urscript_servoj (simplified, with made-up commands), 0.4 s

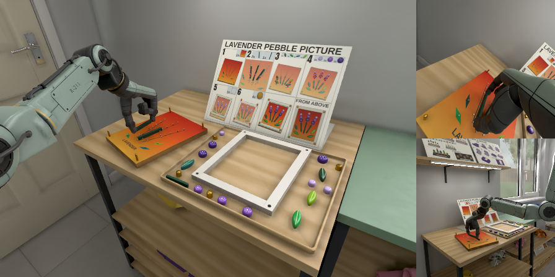R joints -15 5 98 -15 -69 25, 603 107 59, 0 0 -100, 99 -15 0, 43, tips 20 15 149, 19 100 150, 8 53 78, -14 51 69. Torso joints 716. Base. Camera 50 -395 416, 77 37 -52, 40 -91 -6
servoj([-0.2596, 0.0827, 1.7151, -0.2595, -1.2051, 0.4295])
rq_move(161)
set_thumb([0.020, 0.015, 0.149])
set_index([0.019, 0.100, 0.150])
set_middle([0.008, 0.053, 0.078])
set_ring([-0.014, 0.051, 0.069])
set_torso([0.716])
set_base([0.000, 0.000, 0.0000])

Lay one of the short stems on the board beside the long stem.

servoj([-0.2585, 0.0767, 1.6767, -0.2622, -1.1608, 0.4391])
rq_move(194)
set_thumb([0.019, 0.021, 0.149])
set_index([0.020, 0.093, 0.151])
set_ring([-0.014, 0.050, 0.070])
set_base([0.000, 0.000, 0.0001])
